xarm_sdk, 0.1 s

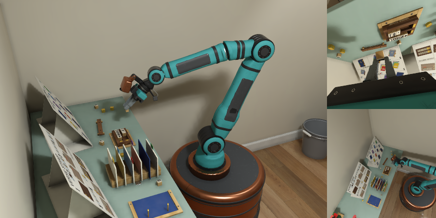R 524 -129 145, 71 -13 -69, 18 98 0, 19. Camera 983 1247 960, -38 -78 -50, -90 44 -1
arm.set_servo_cartesian([523.8, -128.7, 144.8, -179.7, 46.3, 169.6])
arm.set_gripper_position(147)

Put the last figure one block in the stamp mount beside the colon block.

arm.set_servo_cartesian([531.7, -112.5, 152.4, -179.7, 46.3, 185.3])
arm.set_gripper_position(0)
